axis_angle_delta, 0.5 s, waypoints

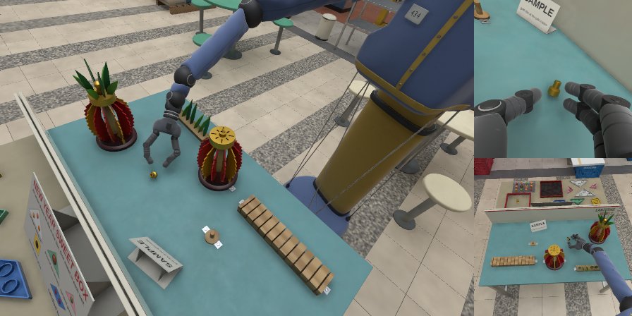R 1006 -197 59, 49 64 -60, 87 -43 25, 36, tips 0 -30 177, 15 28 178, -15 28 178. Base. Camera 1063 436 813, -37 -54 -76, -90 43 13

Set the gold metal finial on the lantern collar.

position: 0.0 0.0 0.0; rotation: 0.52 -0.84 -0.15 0.1; gripper: 4.4; thumb: 0.0 0.0 0.0; index: 0.0 1.8 0.2; middle: 0.0 0.0 0.0
base: 0.0 0.0 0.0
